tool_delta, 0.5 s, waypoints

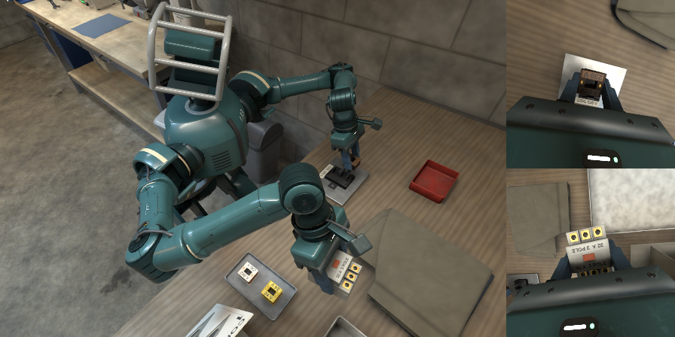R 111 548 230, 31 92 -23, -58 -1 -82, 58. L 255 696 640, 24 95 -21, -66 0 -75, 39. Base. Camera 796, -5 74 67, 100 7 0

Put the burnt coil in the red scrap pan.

R500500500500500500490 L655390541506505487490 B500500500
